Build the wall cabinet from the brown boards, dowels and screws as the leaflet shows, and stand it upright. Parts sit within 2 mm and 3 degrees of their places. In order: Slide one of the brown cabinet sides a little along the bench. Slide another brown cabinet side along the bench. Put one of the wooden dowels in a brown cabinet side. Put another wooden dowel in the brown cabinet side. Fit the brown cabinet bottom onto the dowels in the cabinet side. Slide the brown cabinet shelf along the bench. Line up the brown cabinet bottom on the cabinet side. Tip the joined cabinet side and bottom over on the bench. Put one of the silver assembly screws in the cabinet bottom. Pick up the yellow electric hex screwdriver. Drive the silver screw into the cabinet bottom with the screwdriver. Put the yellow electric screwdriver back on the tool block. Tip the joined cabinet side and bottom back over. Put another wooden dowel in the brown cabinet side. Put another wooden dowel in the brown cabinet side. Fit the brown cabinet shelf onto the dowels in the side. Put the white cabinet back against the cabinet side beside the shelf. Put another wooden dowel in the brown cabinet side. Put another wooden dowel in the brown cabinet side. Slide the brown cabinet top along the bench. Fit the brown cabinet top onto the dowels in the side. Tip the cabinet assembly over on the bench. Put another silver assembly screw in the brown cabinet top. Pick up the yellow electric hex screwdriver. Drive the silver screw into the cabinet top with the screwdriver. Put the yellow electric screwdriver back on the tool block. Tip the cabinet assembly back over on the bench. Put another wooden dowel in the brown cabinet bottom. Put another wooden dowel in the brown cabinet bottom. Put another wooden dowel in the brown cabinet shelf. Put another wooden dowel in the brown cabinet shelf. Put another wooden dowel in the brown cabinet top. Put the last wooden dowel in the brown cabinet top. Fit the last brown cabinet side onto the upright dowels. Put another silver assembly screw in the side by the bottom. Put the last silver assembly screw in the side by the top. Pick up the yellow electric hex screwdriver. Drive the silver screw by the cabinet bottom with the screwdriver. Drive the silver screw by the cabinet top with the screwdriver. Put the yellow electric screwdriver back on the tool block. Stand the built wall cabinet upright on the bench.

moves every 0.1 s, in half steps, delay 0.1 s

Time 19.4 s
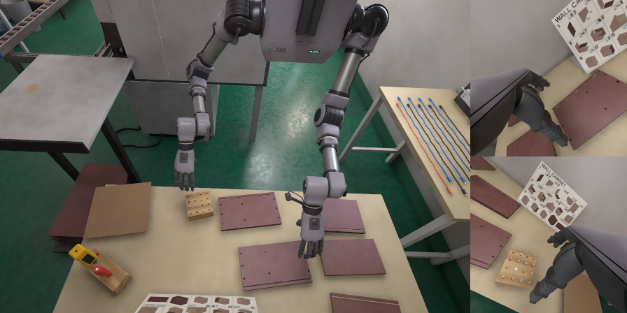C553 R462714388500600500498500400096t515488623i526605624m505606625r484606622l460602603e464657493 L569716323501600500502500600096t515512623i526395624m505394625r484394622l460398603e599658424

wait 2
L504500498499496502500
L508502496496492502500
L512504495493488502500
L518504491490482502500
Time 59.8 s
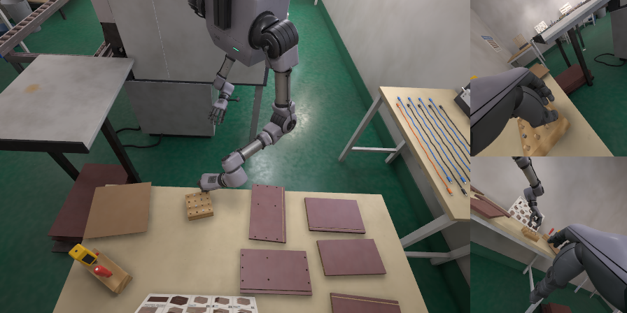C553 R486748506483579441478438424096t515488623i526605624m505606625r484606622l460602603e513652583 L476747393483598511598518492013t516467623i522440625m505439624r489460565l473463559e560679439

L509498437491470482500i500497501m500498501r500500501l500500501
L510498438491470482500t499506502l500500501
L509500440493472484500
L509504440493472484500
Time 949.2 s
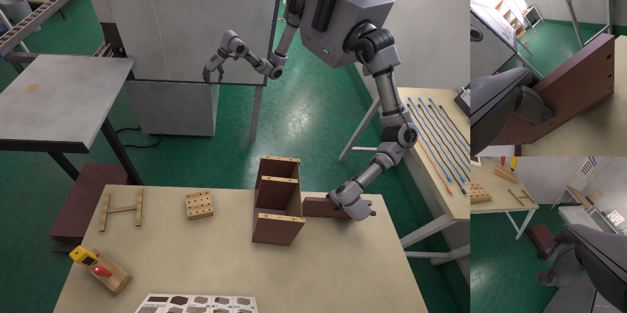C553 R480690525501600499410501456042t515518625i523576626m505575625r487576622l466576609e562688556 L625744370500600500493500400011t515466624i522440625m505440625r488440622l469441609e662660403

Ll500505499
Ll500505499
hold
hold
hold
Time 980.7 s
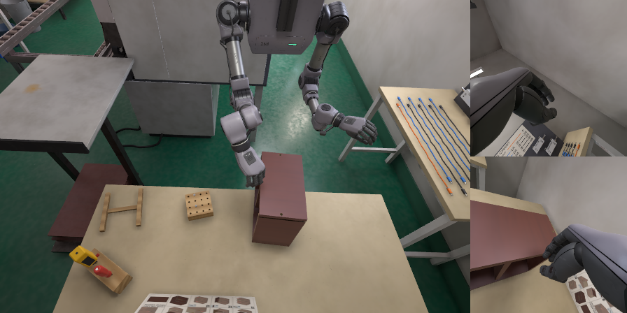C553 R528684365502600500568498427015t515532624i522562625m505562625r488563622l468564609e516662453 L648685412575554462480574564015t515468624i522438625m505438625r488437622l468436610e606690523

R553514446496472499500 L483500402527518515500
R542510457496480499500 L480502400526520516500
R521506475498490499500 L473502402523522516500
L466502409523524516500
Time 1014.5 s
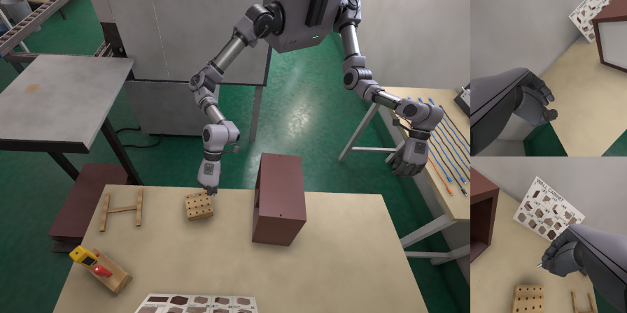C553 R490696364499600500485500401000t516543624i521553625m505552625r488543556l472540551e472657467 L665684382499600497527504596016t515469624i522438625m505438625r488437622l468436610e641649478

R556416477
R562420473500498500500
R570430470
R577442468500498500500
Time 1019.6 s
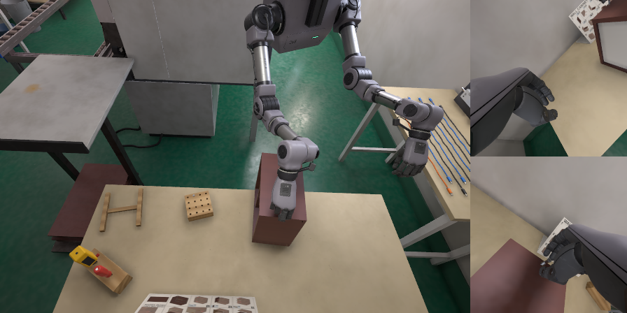C553 R550691339497600497490496401024t515528624i522567625m505567625r489540566l473537559e540663442 L665684382499600497527504596016t515469624i522438625m505438625r488437622l468436610e641649478

hold
R500490500
R500480500
R500470500
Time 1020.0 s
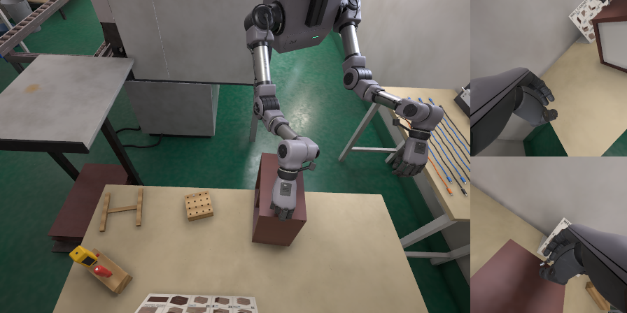C553 R550688339497600497490496401024t515528624i522567625m505567625r489540566l473537559e540663442 L665684382499600497527504596016t515469624i522438625m505438625r488437622l468436610e641649478

R499462502t500502500m500499500
R485452508t500503500i500497500m500497500
R469448516t501505499i500499500m500498500r500500499
R442462532t500501500r500501500
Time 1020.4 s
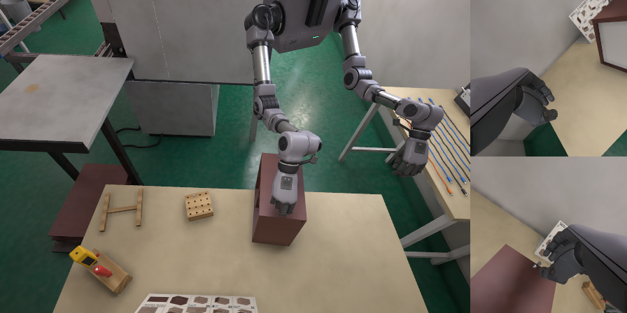C553 R546679341497600496490496401019t515530624i522565625m505564625r489540566l473537559e537662441 L665684382499600497527504596016t515469624i522438625m505438625r488437622l468436610e641649478

R420480545503502500500i500498500m500499500r500500501
R409488552t500502500i500499500r500499500
R409488549501502498500t500499500r500499500
R408494548501502498500t500499500i500499500
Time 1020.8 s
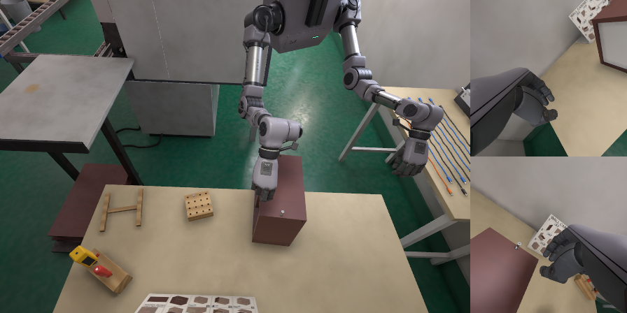C553 R529675351497600497489497401017t515532624i522564625m505564625r489540566l473537559e518667446 L665684382499600497527504596016t515469624i522438625m505438625r488437622l468436610e641649478

R405500551503502497500
R408512551r500501500
R413524547501502498500
R417538546
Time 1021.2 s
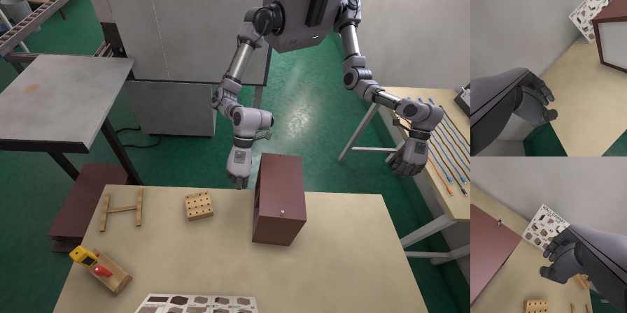C553 R509677362498600498487498401018t515530624i522563625m505563625r489540566l473537559e487664458 L665684382499600497527504596016t515469624i522438625m505438625r488437622l468436610e641649478

R422550544
R431562539501500498500
R436574535501502498500
R440582534501502498500
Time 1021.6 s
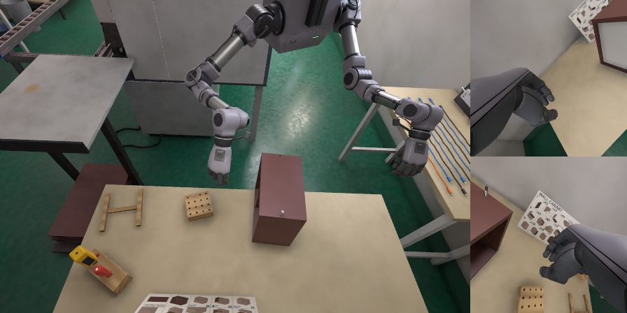C553 R494690371498600499486498401018t515530624i522563625m505563625r489540566l473537559e463649471 L665684382499600497527504596016t515469624i522438625m505438625r488437622l468436610e641649478

R446584530
R447586529
R447588529501502498500
R447584529
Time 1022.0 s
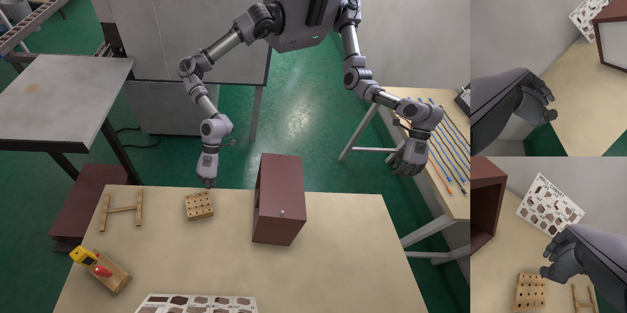C553 R483709378499600499486499401018t515530624i522563625m505563625r489540566l473537559e458646479 L665684382499600497527504596016t515469624i522438625m505438625r488437622l468436610e641649478

R447588529
R449586530
R449588530
R446586530500502500500
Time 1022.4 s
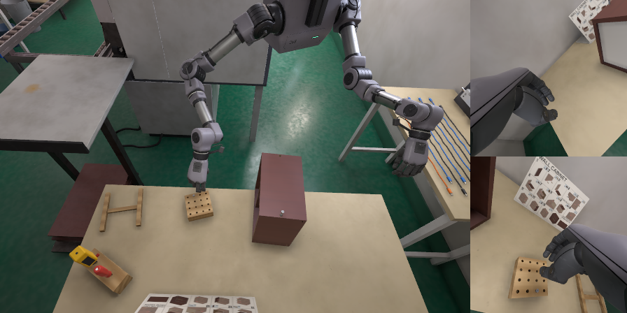C553 R471727384500600500485500401018t515530624i522563625m505563625r489540566l473537559e461653485 L665684382499600497527504596016t515469624i522438625m505438625r488437622l468436610e641649478

R448584527
R453582525500502500500
R459578523
R474560515
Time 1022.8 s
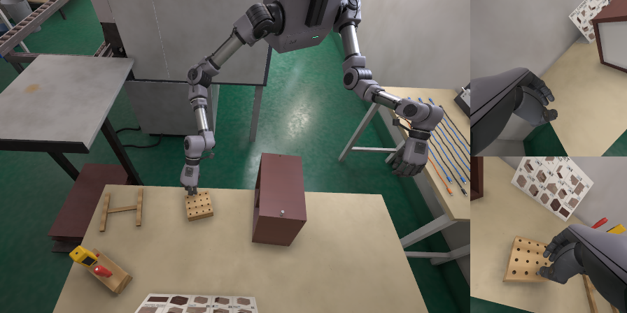C553 R461745390500600500484500401018t515530624i522563625m505563625r489540566l473537559e467662488 L665684382499600497527504596016t515469624i522438625m505438625r488437622l468436610e641649478

R491536505500500500500
R498518499
hold
hold
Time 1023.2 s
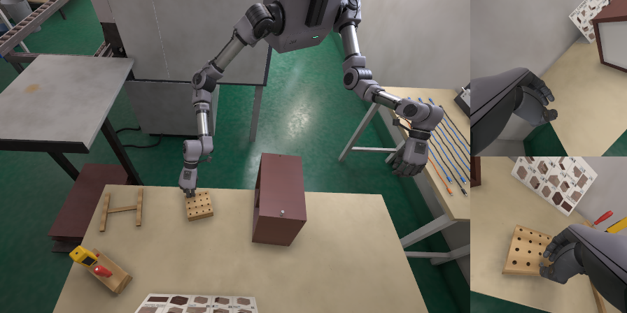C553 R460750391500600500484500401018t515530624i522563625m505563625r489540566l473537559e471665487 L665684382499600497527504596016t515469624i522438625m505438625r488437622l468436610e641649478

hold
R500520497
R501540496
R504538495
R501522498
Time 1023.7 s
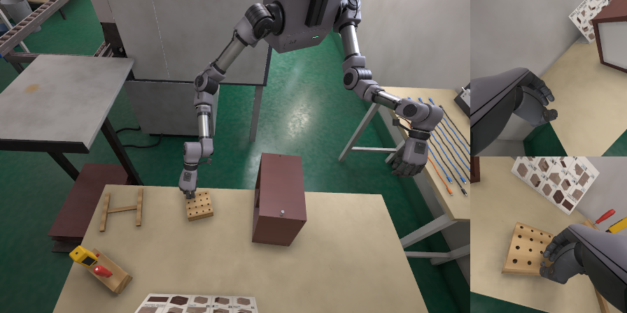C553 R460756390501600500484500401018t515530624i522563625m505563625r489540566l473537559e476669484 L665684382499600497527504596016t515469624i522438625m505438625r488437622l468436610e641649478

hold
hold
Rt500501500m500499500
Rt500505500i500497500m500496500
hold
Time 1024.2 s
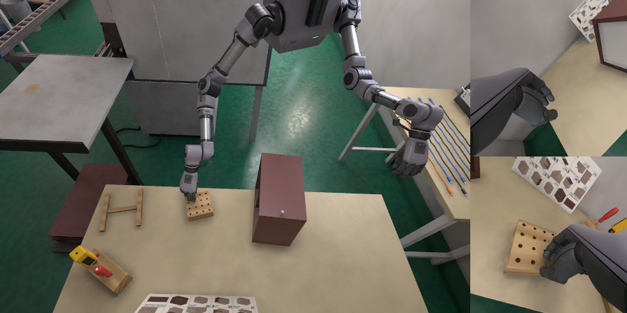C553 R460757390500600500484500401017t515531624i522563625m505563625r489540566l473537559e477670484 L665684382499600497527504596016t515469624i522438625m505438625r488437622l468436610e641649478

R500504503t500505500i500496500m500496500
Rt500499500i500496500m500496500
Ri500496500m500496500
Ri500495500m500496500
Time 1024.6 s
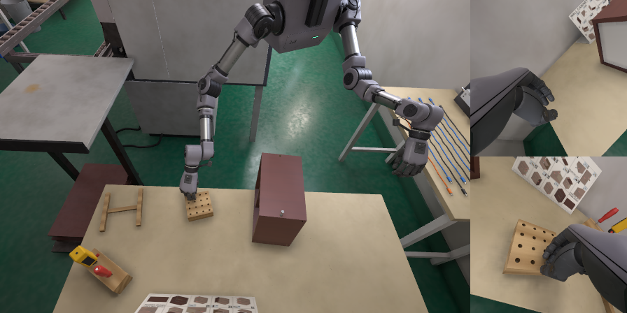C553 R460757389500600499484500401011t514532625i522560625m505557625r489540566l473537559e477670484 L665684381499600496527504596016t515469624i522438625m505438625r488437622l468436610e641649478

Ri500495500m500495500
R499504504502500501500i499494500m500495500
Ri499493500m500499500
Rt501506499i500498499m500499499
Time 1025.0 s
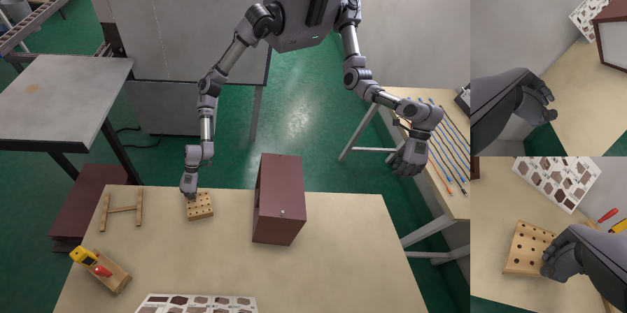C553 R460757389500600499484499401008t514531625i521555626m505552626r489540566l473537559e477670484 L665684381499600496527504596016t515469624i522438625m505438625r488437622l468436610e641649478

Rt501510498i500498498m500498498r500500498l500501498
Rr500500497l500500498
Rr500500497l500500497
Rr500500497l500500498
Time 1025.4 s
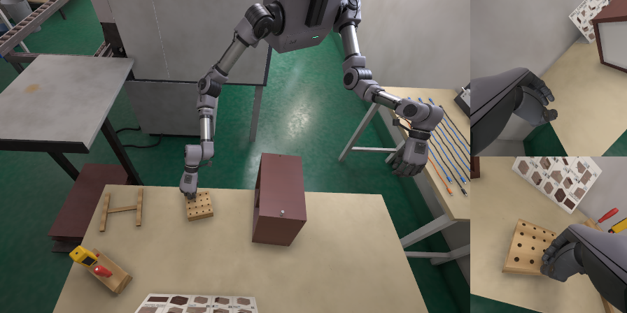C553 R460757390500600500484500401004t515534624i521555625m505552625r489540564l473538558e477670484 L665684382499600497527504596016t515469624i522438625m505438625r488437622l468436610e641649478

hold
R502504504t501506498i500495499m500496499l500501499
Rt501507498r500501499l500501499
Rt501508498i499494498m500495498r500501498l500501498
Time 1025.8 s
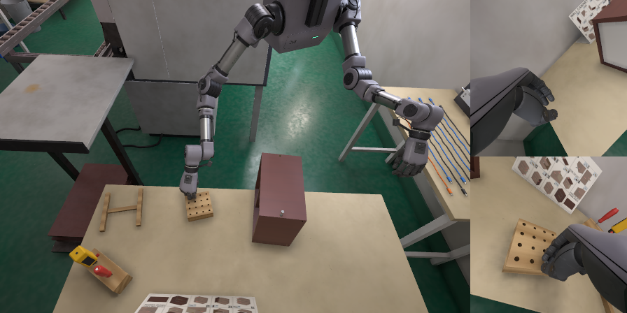C553 R460757389500600500484500401002t515536624i521555626m505552625r489541561l473538556e477670484 L665684381499600497527504596016t515469624i522438625m505438625r488437622l468436610e641649478

Rt501510497i499493497m500495497r500501498
hold
Rt501512496i499492497m500495498r500501498l500501498
Rt501512496i499491497
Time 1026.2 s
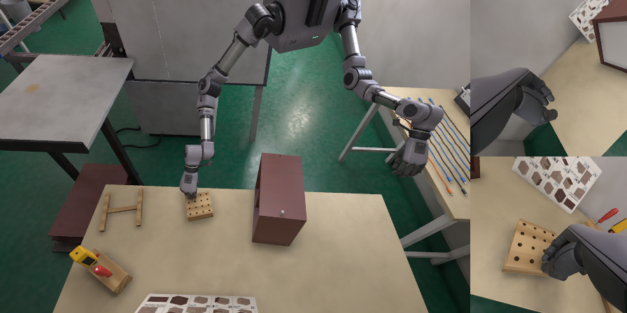C553 R460757390500600500484500401000t515539623i521553625m505549623r488542559l473539554e477670484 L665684382499600497527504596016t515469624i522438625m505438625r488437622l468436610e641649478

Rt501511496m500496498
Rt501511496i499492497m500495498r500500499
Rt501513496i499491497
Rt502513495i499490496m500495498l500500499
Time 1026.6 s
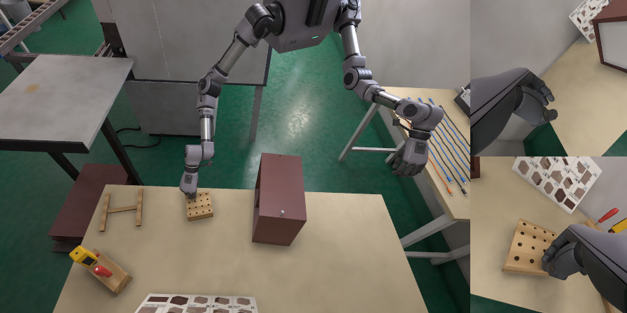C553 R460757390500600500484500401000t515541623i521552625m505547623r488542557l472540552e477670484 L665684382499600497527504596016t515469624i522438625m505438625r488437622l468436610e641649478

Rt502515494m500495497r500500499
hold
hold
Rt502511496i499493498m500496498
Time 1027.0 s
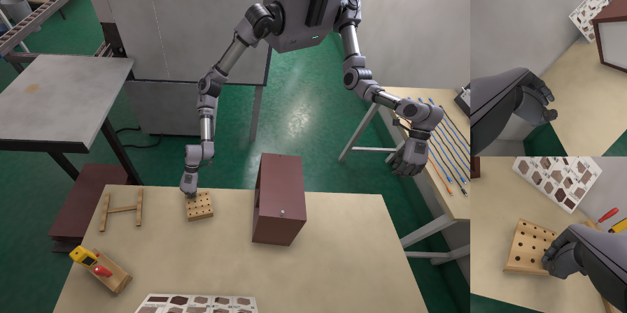C553 R460757390500600500484500401000t515543622i521550624m505547623r488542556l472540551e477670484 L665684382499600497527504596016t515469624i522438625m505438625r488437622l468436610e641649478

Rt501502499i500501499m500504500r500499504l500499503
Rt500492502i501509501m500512502r500497507l501497506
Rt500489502i501511501m500514502r500498507l500499505
Rt500489502i501511501m500514502r500499506l500499505
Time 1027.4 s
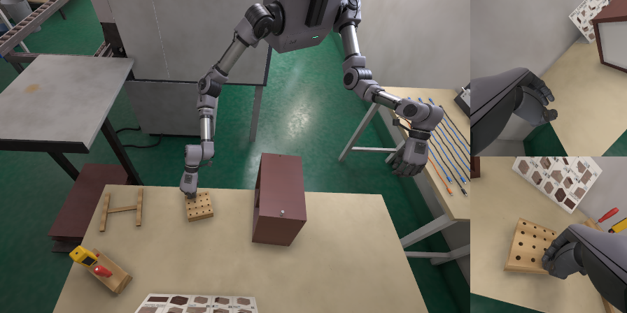C553 R460757390500600500484500401000t515540623i521554624m505553624r489540562l473538556e477670484 L665684382499600497527504596016t515469624i522438625m505438625r488437622l468436610e641649478

Rt500491502i501510501m500511502
Rt500496501i501510502m500508502
Rt500499500i501508502
hold
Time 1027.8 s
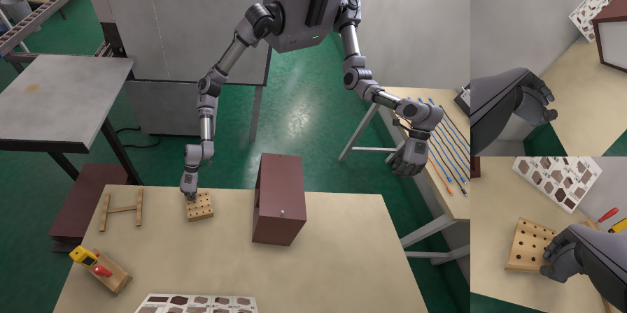C553 R460757390500600500484500401017t515531625i522562625m505564625r489540566l473537559e477670484 L665684382499600497527504596016t515469624i522438625m505438625r488437622l468436610e641649478

Rt500501500
Rm500502501
hold
R500504500t500504500i500499501m500498501
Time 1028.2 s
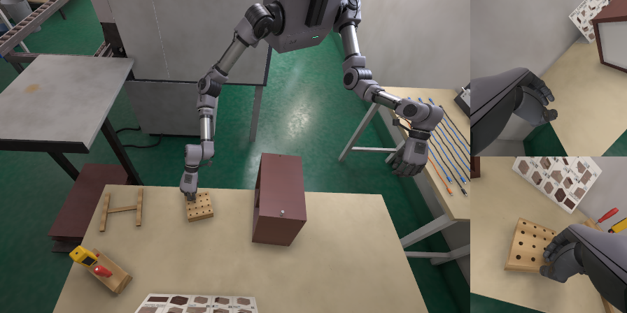C553 R460757390500600500484500401017t515532625i522563625m505564625r489540566l473537559e477670484 L665684382499600497527504596016t515469624i522438625m505438625r488437622l468436610e641649478

Rt500506499i500497500m500496500
Rt500506500i500496500m500495500
Rt500505500i500495500m500495500
Rt500499500m500495500
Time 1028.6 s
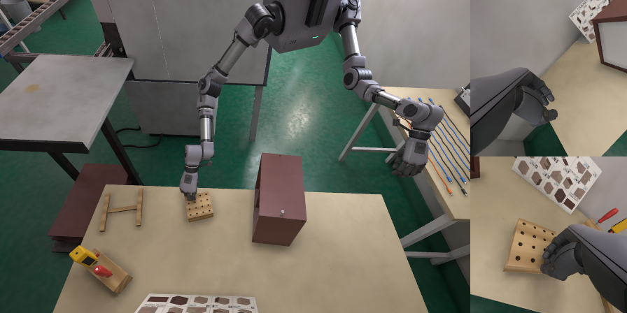C553 R460757389500600500484500401008t515536625i522560625m505560625r489540566l473537559e477670484 L665684381499600496527504596016t515469624i522438625m505438625r488437622l468436610e641649478

Ri499494500m500495500
Ri499493500m500494500
Ri499493499m500500499
Rt500505499i500496498m500498498
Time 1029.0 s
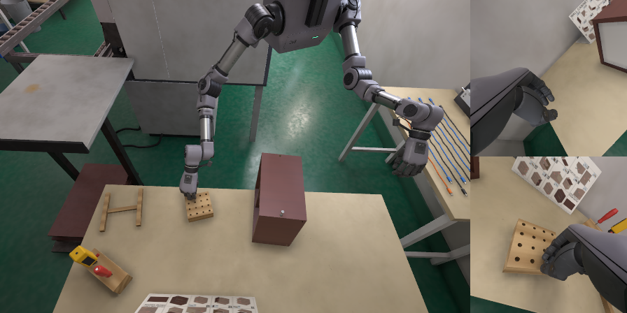C553 R460757389500600499484499401005t515535624i521556627m505555626r489540566l473537559e477670484 L665684381499600496527504596016t515469624i522438625m505438625r488437622l468436610e641649478

Rt501510497i500495497m500496497r500500498l500501498
Rt501514495i499493496m500494497r500500497l500500497
Rt501511496r500500497
Rr500500497l500500498
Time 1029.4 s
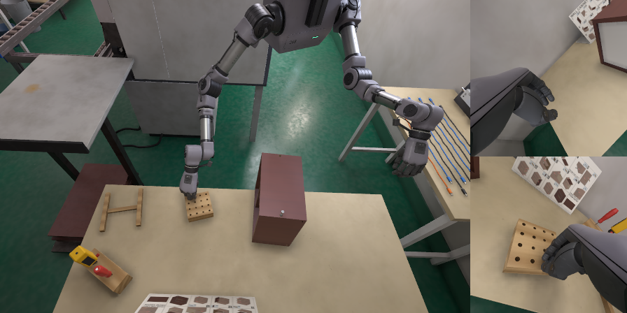C553 R460757389500600499484499401001t515539623i521556625m505555625r489540564l473538557e477670484 L665684381499600496527504596016t515469624i522438625m505438625r488437622l468436610e641649478

Rm500494497r500500497l500500498
Rr500500497l500500498
Rr500500497l500500498
hold
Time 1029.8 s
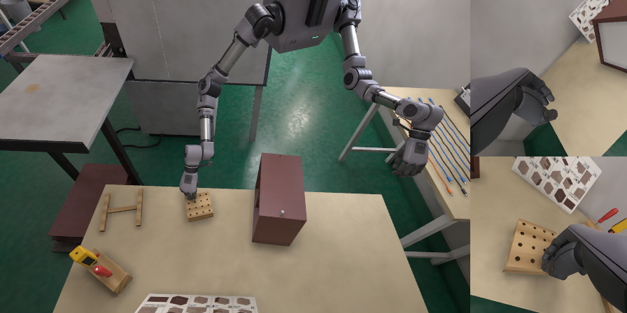C553 R460757389500600500484500401001t515539623i521556625m505554624r489540560l473537555e477670484 L665684381499600496527504596016t515469624i522438625m505438625r488437622l468436610e641649478

Ri499493498r500501497l500501498
hold
hold
Rt500510496m500493497r500501499l500501499
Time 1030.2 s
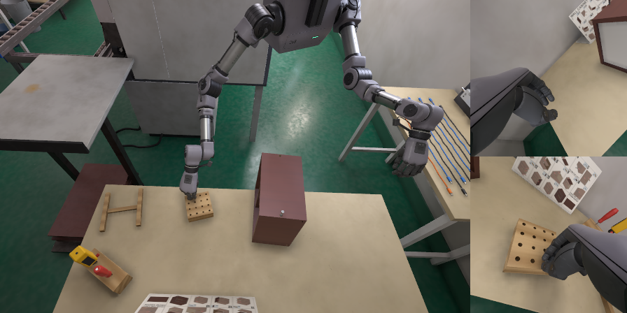C553 R460757389500600500484500401001t515539623i521555625m505554624r488541557l473538552e477670484 L665684381499600496527504596016t515469624i522438625m505438625r488437622l468436610e641649478

Rr500502499
Rl500501499
Rl500501499
hold
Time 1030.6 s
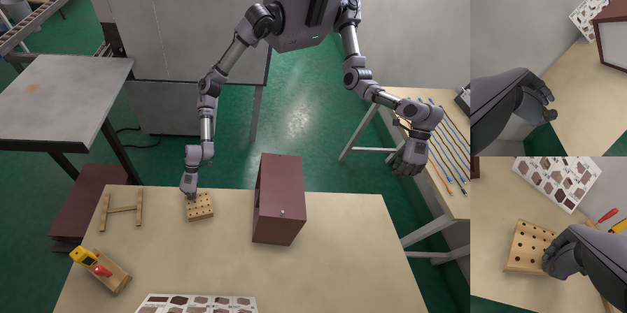C553 R460757389500600500484500401000t515539623i521555625m505554624r488543556l472540551e477670484 L665684381499600496527504596016t515469624i522438625m505438625r488437622l468436610e641649478

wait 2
R499502504
hold
R500500503t501510497i499492497
R500498503
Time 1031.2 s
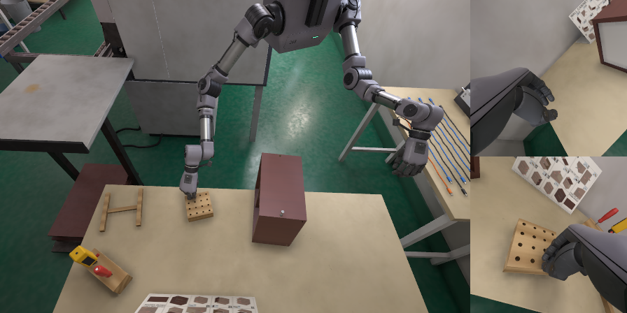C553 R460757390500600500484500401000t515539623i521555625m505554624r488543556l472540551e477670484 L665684382499600497527504596016t515469624i522438625m505438625r488437622l468436610e641649478

R500496503
R500494500
R500492500
R502492501i500496498m500498499
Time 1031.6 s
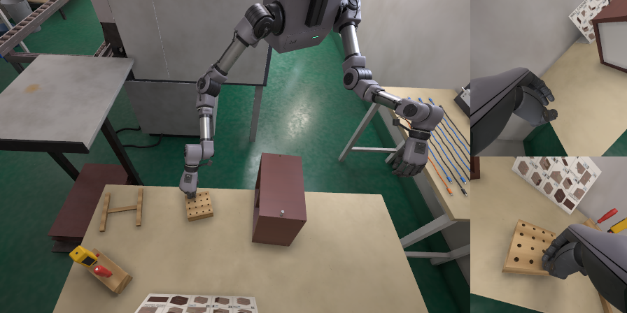C553 R460756390500600500484500401000t515543622i521553624m505551623r488543556l472540551e476669485 L665684382499600497527504596016t515469624i522438625m505438625r488437622l468436610e641649478

R500490500
R500492500t501505498i500497499m500499500
R500494500t501506498i500496499
Rt500497502i500500501m500501502r500497510l501497509
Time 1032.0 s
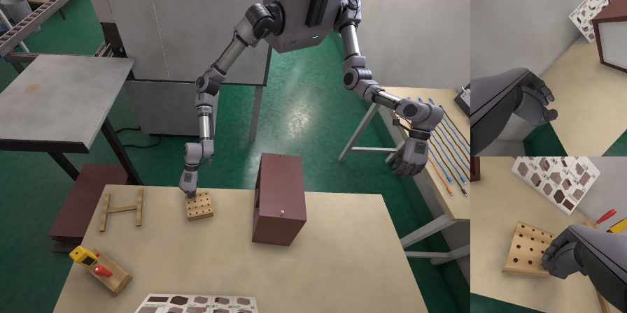C553 R460754390500600500484500401000t515543622i521553625m505551624r488543556l472540551e474668485 L665684382499600497527504596016t515469624i522438625m505438625r488437622l468436610e641649478

Rt500499502i500498501m500500502
Rt500501501
Rt500496500i500504499m500505500
Rt500493500i501509500m500509500
